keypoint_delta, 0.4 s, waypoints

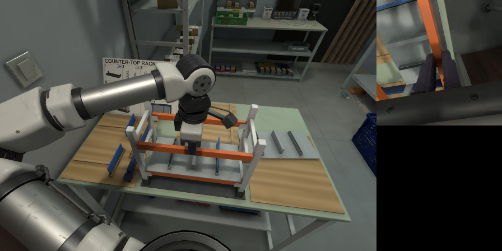R 13 396 310, 0 100 0, -14 0 -99, 11. Base. Head -2 45. Camera 1468, 0 70 71, 100 0 0

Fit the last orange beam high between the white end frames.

R502501509499501490502501512 B500500500 E500501
